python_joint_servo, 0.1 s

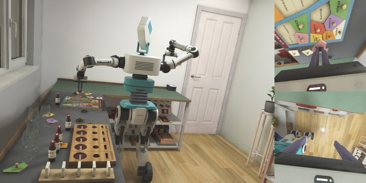R joints 17 124 12 115 -47 101 -152, 283 -373 422, 0 0 -100, 0 -100 0, 128. L joints 89 134 -112 123 -95 44 -15, 240 539 103, 46 -1 -89, 3 100 0, 11. Torso joints 375. Base. Camera -1827 495 614, 94 -25 -22, -22 -97 13
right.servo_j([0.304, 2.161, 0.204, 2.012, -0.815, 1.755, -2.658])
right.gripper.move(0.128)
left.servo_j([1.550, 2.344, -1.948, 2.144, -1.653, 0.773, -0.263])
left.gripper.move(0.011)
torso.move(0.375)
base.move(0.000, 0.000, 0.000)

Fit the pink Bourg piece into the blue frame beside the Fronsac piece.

right.servo_j([0.324, 2.156, 0.199, 2.020, -0.814, 1.762, -2.654])
left.servo_j([1.548, 2.355, -1.945, 2.147, -1.646, 0.773, -0.274])
left.gripper.move(0.000)
base.move(-0.024, 0.000, 0.004)
